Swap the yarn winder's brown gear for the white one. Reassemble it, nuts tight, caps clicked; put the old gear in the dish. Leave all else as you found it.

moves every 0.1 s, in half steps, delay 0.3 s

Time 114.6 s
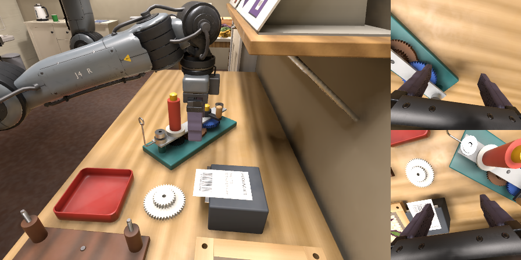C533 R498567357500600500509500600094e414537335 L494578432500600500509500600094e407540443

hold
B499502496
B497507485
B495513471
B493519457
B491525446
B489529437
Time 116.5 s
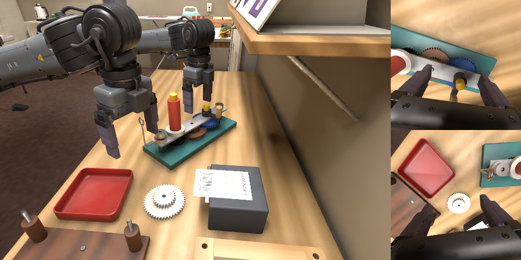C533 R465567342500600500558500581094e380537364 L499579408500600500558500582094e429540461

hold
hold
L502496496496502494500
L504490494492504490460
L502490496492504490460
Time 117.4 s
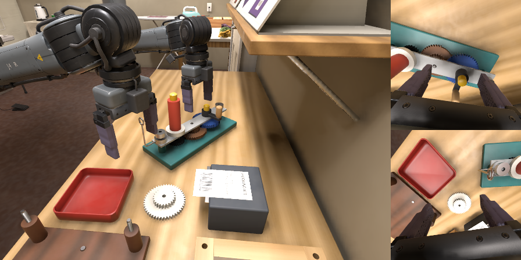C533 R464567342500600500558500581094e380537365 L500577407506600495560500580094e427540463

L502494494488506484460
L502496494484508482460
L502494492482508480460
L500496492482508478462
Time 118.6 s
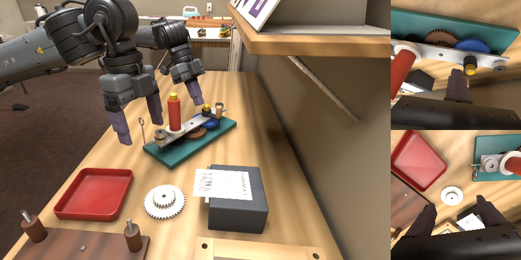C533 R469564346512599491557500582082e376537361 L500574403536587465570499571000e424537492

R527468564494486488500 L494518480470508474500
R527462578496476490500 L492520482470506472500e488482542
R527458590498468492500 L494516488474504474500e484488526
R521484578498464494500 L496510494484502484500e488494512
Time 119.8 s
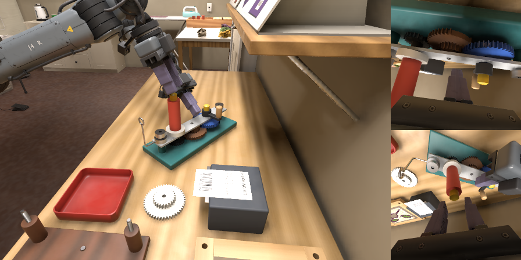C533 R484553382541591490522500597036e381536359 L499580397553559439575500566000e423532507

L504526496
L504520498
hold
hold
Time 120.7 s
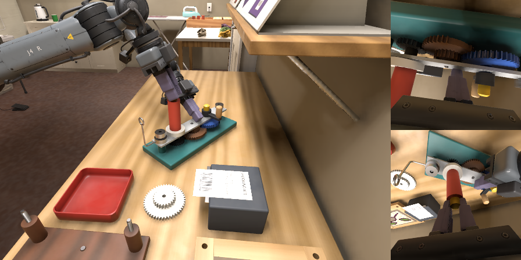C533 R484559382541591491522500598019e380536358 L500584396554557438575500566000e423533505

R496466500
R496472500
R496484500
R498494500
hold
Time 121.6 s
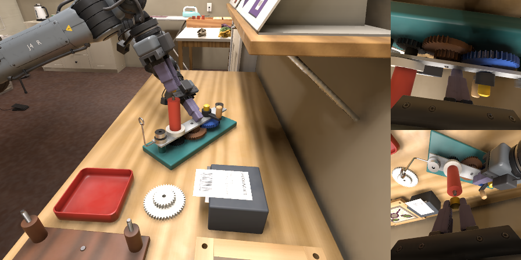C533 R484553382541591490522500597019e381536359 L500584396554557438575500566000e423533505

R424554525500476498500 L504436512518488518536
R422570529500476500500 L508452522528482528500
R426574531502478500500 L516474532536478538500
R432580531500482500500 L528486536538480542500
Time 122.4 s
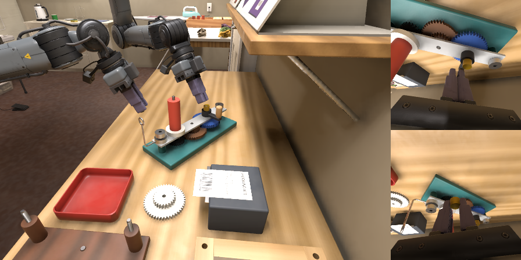C533 R457574391543590502494500600019e353538354 L504572404537588470563500578012e425537492

R488570510500496500500 L504504504504498506500
R496550504
R500532502500500500517
R500514500
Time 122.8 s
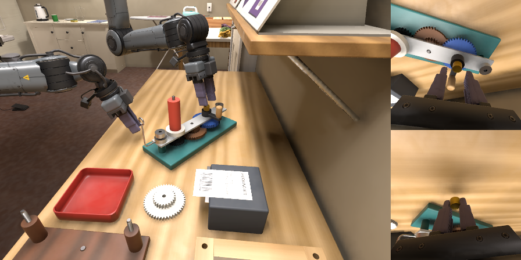C533 R450594395542591505488500599019e350536345 L507575407521596484560500580036e426540471

hold
hold
hold
hold
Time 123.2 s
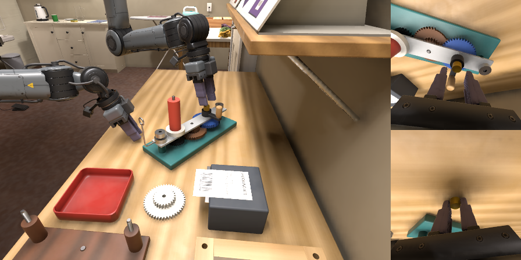C533 R450600396542591505488500599029e351536344 L507575407521597484560500580036e426540470

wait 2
R502474500
R508446502500502500464
R522430504500514498500
R540426508500526496500
R564438505500532488500 L500500500
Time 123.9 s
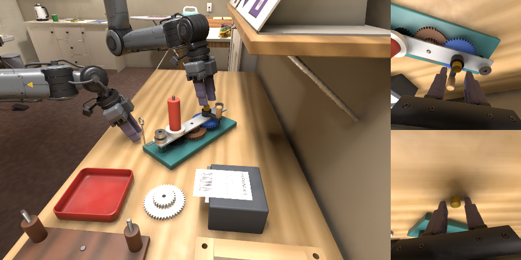C533 R450598396542591505487500599036e351536344 L507575407521597484560500580036e426540470

R582454501498536478500
R590468491496536472500
R594476487494532468500e638446465
R596484485492530464500e636442487
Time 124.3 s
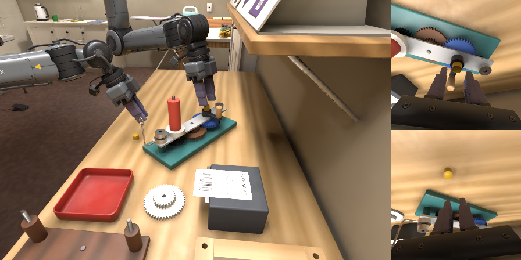C533 R456584397545589500501500600017e362535343 L507575407521597484560500580036e426540471

R596490479488528464500
R580506481488522468500
R560520484490516474500
R530516488494510486500
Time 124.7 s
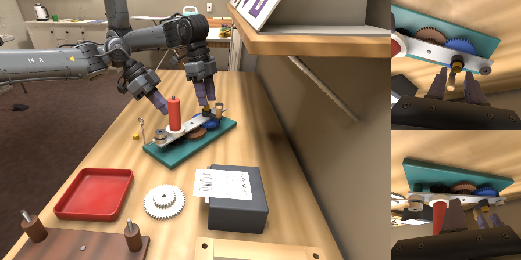C533 R480577395564574480530500596000e392525336 L507575407521596484560500580036e426540471

hold
hold
hold
R500518502 L500522502
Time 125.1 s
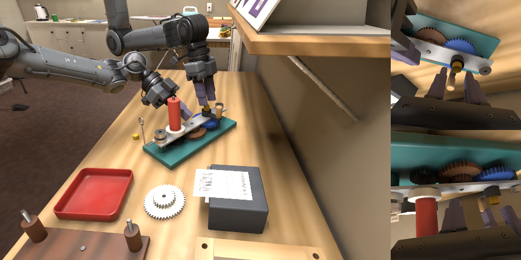C533 R493579391573559466542500591000e406520344 L507575407521597484560500580036e426540471

R502534500 L500540502502500500464
R502534500500500500500 L498530502
R504524498 L500508500
R500520496
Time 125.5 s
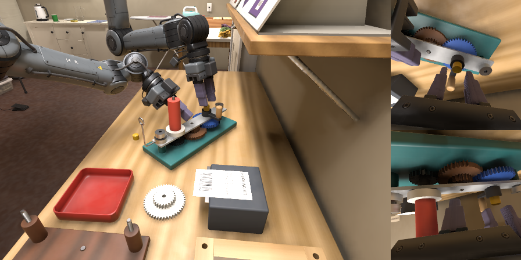C533 R493581391573559466542500591000e405520344 L507577407521596484560500580036e426540471

hold
hold
hold
hold
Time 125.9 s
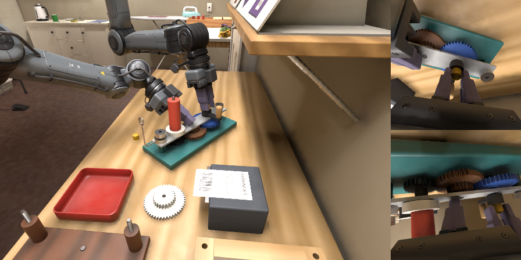C533 R495584391574558466542499591000e404522347 L507580407521597485560500580020e427540473

L496500502
L496490502
L496480502
L496466502
L496472502
L496484500
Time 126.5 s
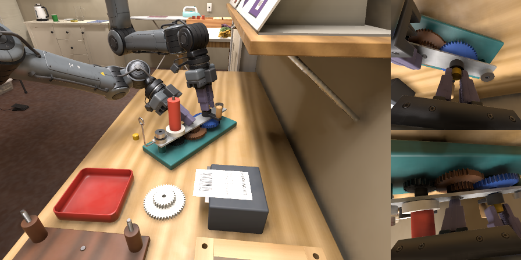C533 R495584391575557466542499591000e404522347 L507580407521597485560500580019e427540473

hold
hold
hold
hold
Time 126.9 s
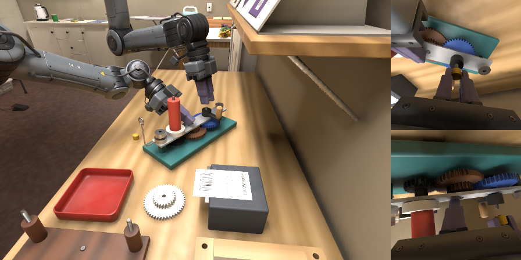C533 R495584391575557466542499591000e404522347 L507574407521597485560500580019e426540471

hold
L496502502
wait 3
R492504496 L512488514
R490486498500498506500 L530482528498500500500
R486462512506490514500 L558510526
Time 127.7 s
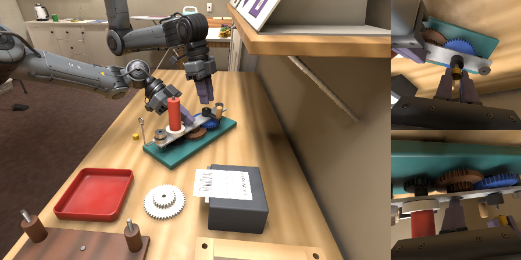C533 R495584391575557466542499591000e404522347 L507574407521597485560500580019e426540471

R476442526510482526540 L584546515
R462428530510478534540 L594560495
R452418526512476536540 L594562477
R458412500510484532540 L594562461
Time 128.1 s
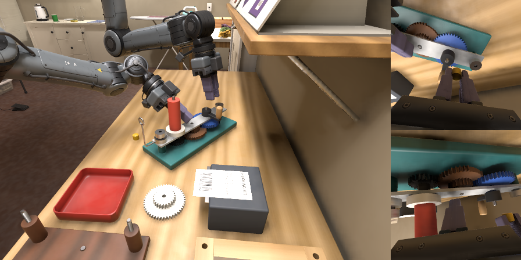C533 R492580392572562470539500592000e403521343 L513574412520597484560501580019e427540466

R472418468506494526535 L588560453
R495452436504508518500 L572556451
R509494422504518512500 L548554458
R512528442502516506500 L524546474
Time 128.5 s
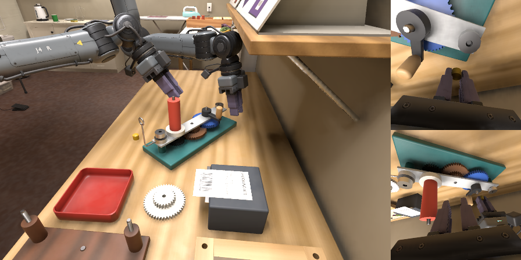C533 R483562396558580486524500597029e388529342 L534588408520597484560501580019e444538460

R506544474500510504500 L508532492502500498517
R502532494500506502500 L500518502
R502510498 L500506502500500500500
hold
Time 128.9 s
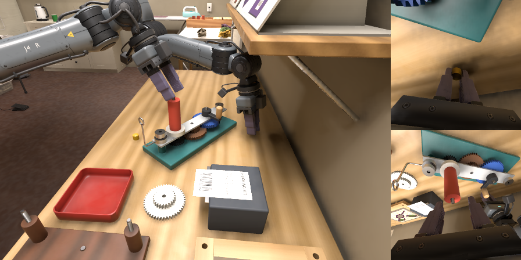C533 R484557383548586484531500595050e382533347 L545598399520597484560501580019e458533455

hold
hold
hold
hold
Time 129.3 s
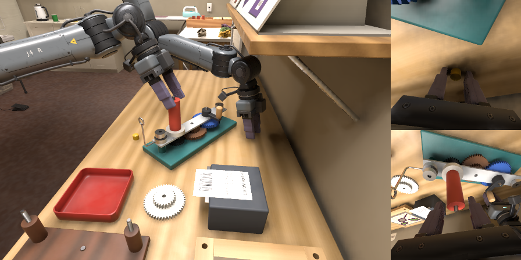C533 R484563381547587483535500594050e382533347 L546601399521597485560500580036e459533455

hold
R500514500 L502476498
R500528500 L498450496498500496511
R500534502 L482428490490498488500
R498532502500500500460 L458418482486498482500
R496520500500500500460 L436422481484500480500
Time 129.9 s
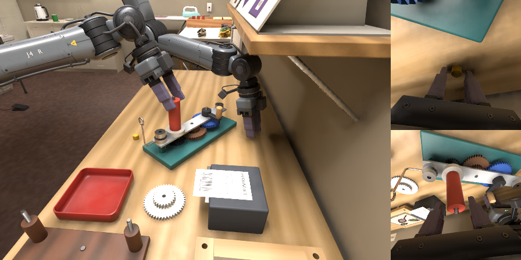C533 R484565381547587483535500594050e382533347 L546597399521596484560500580036e459533455

R500506500500500500460 L420432485484502480500
R500500500 L408444497486504482500
R500500500500500500461 L404456511486506482500
R500500500 L406474531486508482500
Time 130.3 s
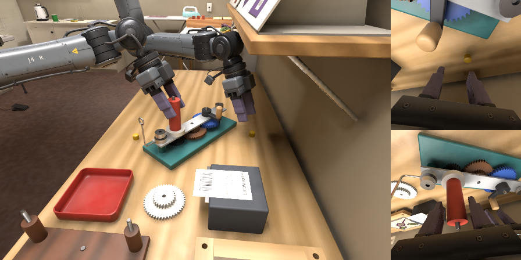C533 R484570381547587483535500594046e380534348 L535580395534591475560500580047e446538461

L412492547486512484500
L436512547488514486500
R500496500 L462526538490512490500
R500482500 L484518520494508494500
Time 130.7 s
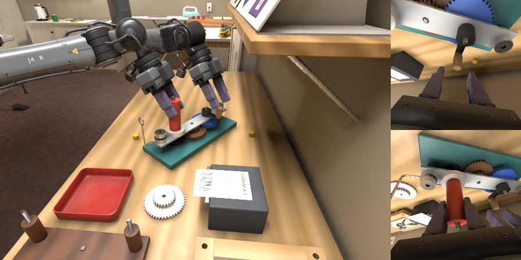C533 R484570381547587483535500594035e380534348 L515572400544582464564500577047e428540479

R500462500
R502438498
R502420500 L500502500
R500412500
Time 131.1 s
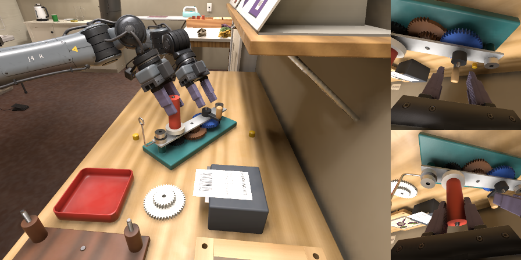C533 R484567382547587483535500594035e381534348 L507575406546577455569500572047e413537488

R500414500
R502424500
R504436500500502500500
R512448492500510498500
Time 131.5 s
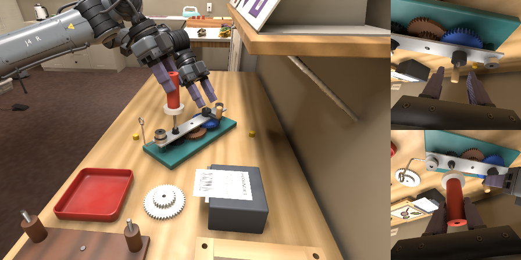C533 R484550381547587483534500594035e385532346 L507575406546577455569500572047e413537488

R526462482498516496500
R548508470498518496500
R566554461498514496500
R566582461498502496500
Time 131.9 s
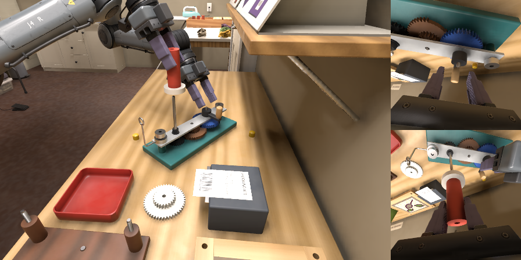C533 R486536380547586480539500592035e392528345 L507575406546577455569500572047e413537488

R560594464500488498500
R554598468500478500500
R550602470500470500500
R544602474500462502500
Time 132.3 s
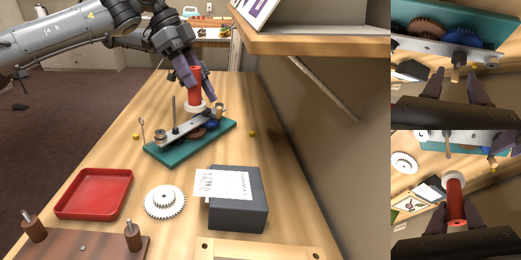C533 R499549372547585476544500590035e396527347 L507575406546577455569500572047e413537488

R536602478502456504500
R524586488502458502500
R512568496500464502500e508496504
R502550500500480500500e506496494 L500500500
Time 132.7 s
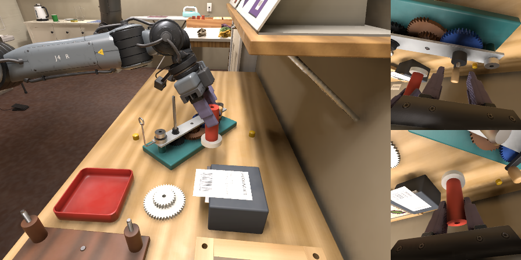C533 R510571366550586489521501598035e393531359 L507575406546577455569500572047e413537488

R500532500502494500515
R500516500
R500504500
R500500500
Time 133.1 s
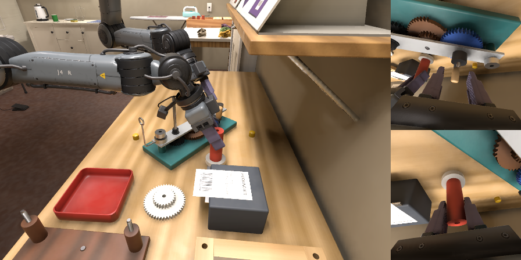C533 R513583364550586499501500600035e395531362 L507575406546577455569500572047e413536488

hold
hold
hold
hold
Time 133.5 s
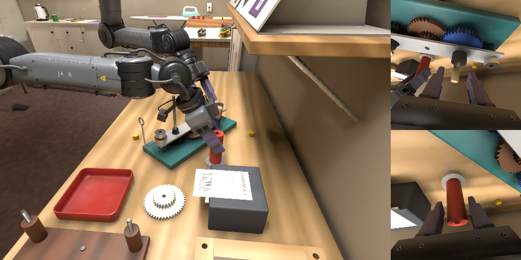C533 R513585365550587500501500600050e395530362 L507575406546577455569500572047e413536488

hold
hold
L502500500
L504500500
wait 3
R500474500 L500516500
R498446498500502502500 L498532500
R486430492500518508500 L498538500
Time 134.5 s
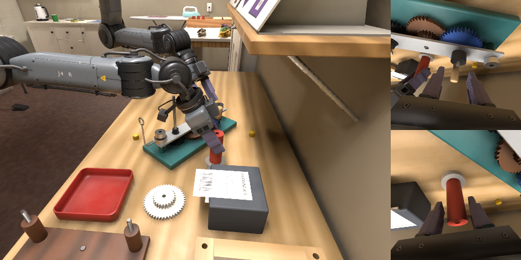C533 R513585365550587500501500600050e395530362 L508575406546577455569500572047e413537488

R470428482502538516490 L500536502500500500460
R444448468504552522500 L500520502500500500460
R422474457506558526500 L502504500500500500460
R406496453510560526500
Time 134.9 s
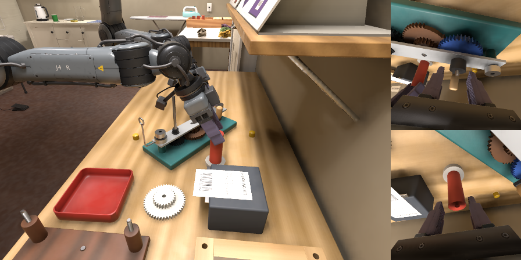C533 R512578364549587499503500600050e395531362 L508580406546577455569500572047e413536489

R398508455512562522500 L500500500
R392516461512564520500 L498500500500500500466
R390520467512564516500
R390522475512564512500
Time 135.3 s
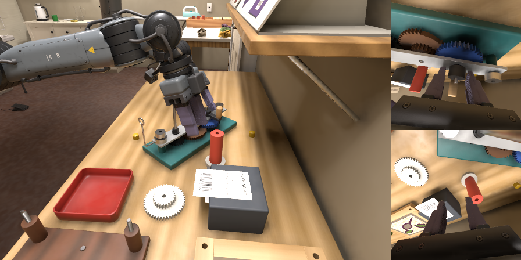C533 R498568357531594487541499591040e391532359 L508584406546577455570500572041e413536489

R388524481512566510500 L500498500
R392522487512566508500 L500486500e494500494
R394520493512566506500 L500468500
R398518501510566504500 L498456500
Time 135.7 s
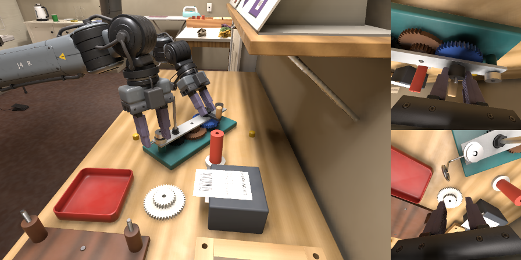C533 R472572348510599487583499556040e378536355 L508584406546577455570500572031e413536489

R402516507508564502500 L502452504500498500500
R408516511506564500500 L514456518500494500500
R414514515506566500500 L528466536500490500500
R420512519504566500500 L547490562500488500500
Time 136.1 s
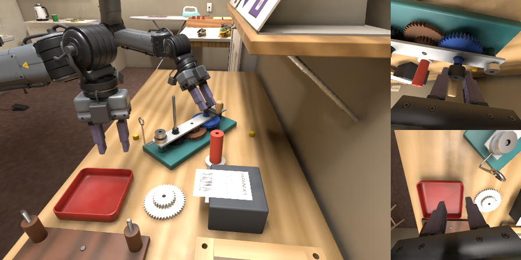C533 R449576346501600493600499509040e361538354 L508578406546577455570500572031e412536488

R426512521504564500500 L563516583500488498500
R436512523504564500500 L569536589500486498500
R446512522502564500500 L569548585500484500500
R464512514500554498500 L567562575500482500500
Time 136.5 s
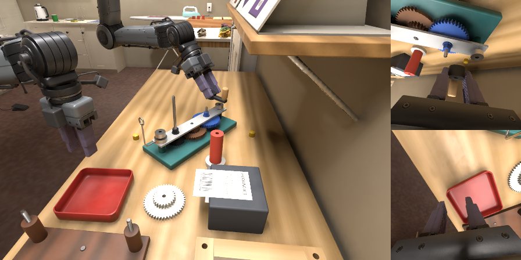C533 R429579349500600497591499459040e343537352 L514571414549577459565500576031e412537486

R482510510502540498500 L561572566500478500500
R494506506502522500500 L548576544500474500500
L532576522502474500500
L514558506502484498500
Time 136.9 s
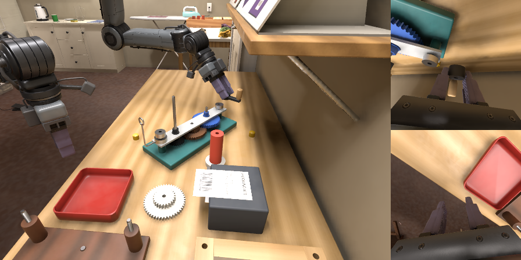C533 R417581354500600499563499423040e332534352 L529582433553577464555500583031e418537488

L502536502500494498516
L498516502500498500500
R500500500
hold
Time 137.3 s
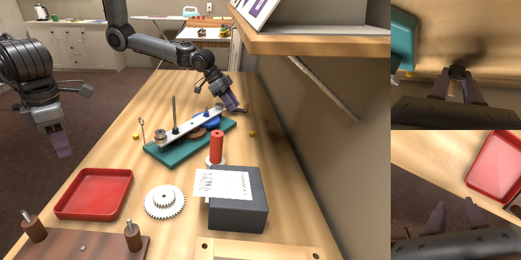C533 R417582354500600500555500417040e331534352 L536597439559577474541500591031e421538486

hold
hold
hold
hold
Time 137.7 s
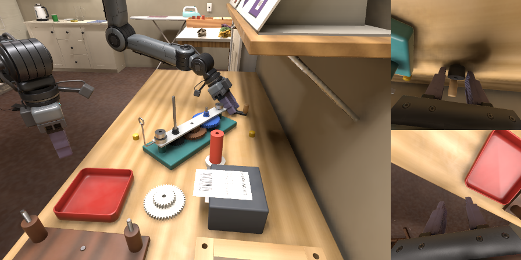C533 R416582354500600500555500417040e331534352 L536599440559576474540500592047e421538486

L500476498500502500500
L500450494500508500493
L504438472498530498500
L508440448498554496500
L509444426498564496500
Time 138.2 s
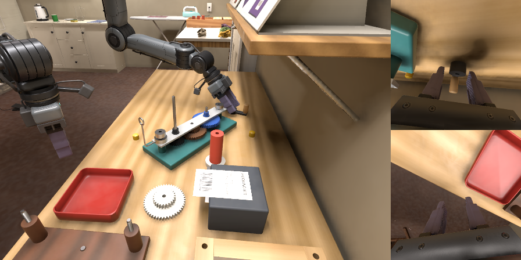C533 R416582354500600500555500417040e331534352 L536595439559576473542500591047e421538486

L509452412496568498500e600500489
L507464408496568498500
L505476418496566498500
L502492444496556500500
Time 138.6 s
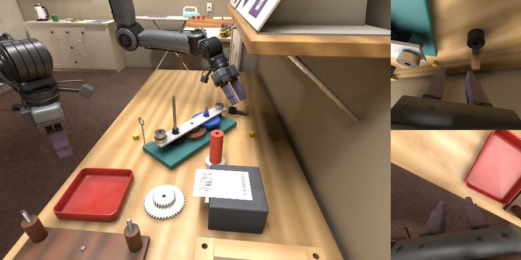C533 R416582355500600500555500417040e331534352 L537583426546575452573499568040e431538488

L500506470496542502500
L498508486498524502500
L498502496498508500500
hold
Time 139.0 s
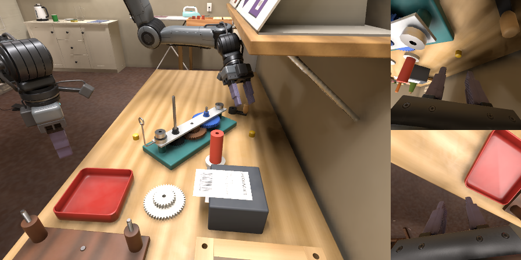C533 R417582354500600500556500417040e331534352 L538579412521573434595499530040e453535485

hold
B500499501
B500498508
B498494520
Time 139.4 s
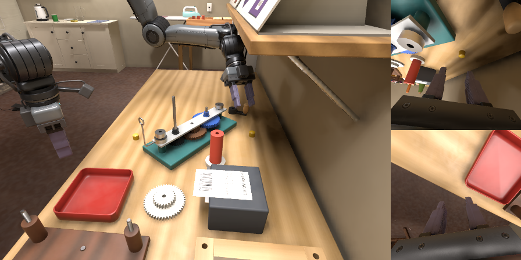C533 R416582354500600500555500417040e331534352 L538580411516572432597500523040e458533485

B497490535
L498502500 B496486548
B496482558
B495480565
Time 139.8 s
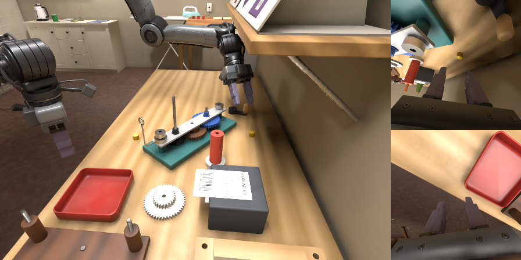C533 R418582355500600500559500419040e333534350 L537580416519572433596500528040e456533486

B495479570
B495479571
B495479569
B496481565
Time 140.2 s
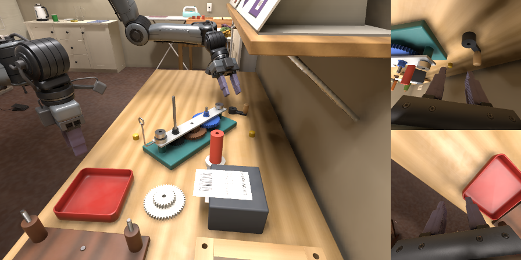C533 R424582356500600500571500430040e341534337 L532580435529572437591500542040e439533492

B496483557
B497486547
B497490534
B498494520
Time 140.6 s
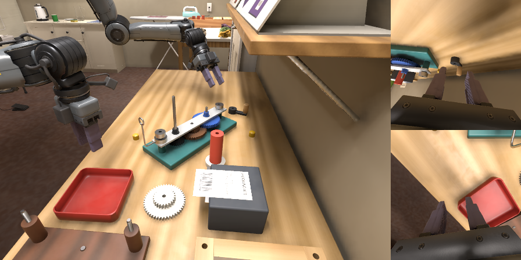C533 R432582360500600500586500448040e354534323 L518580462543572446578500562040e417533496

hold
hold
hold
hold
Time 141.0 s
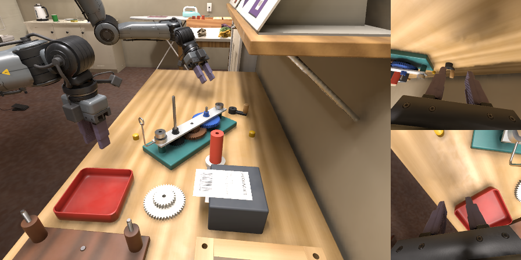C533 R434582362500600500590500456040e362534317 L511580472548572450572500569040e405533496

R506478514506516496500 L500492496500484500500
R518456534510534494500 L502484488500466500500
R540458556514550490500 L506490466500452500500
R565474571514560488500 L514496448502442500500
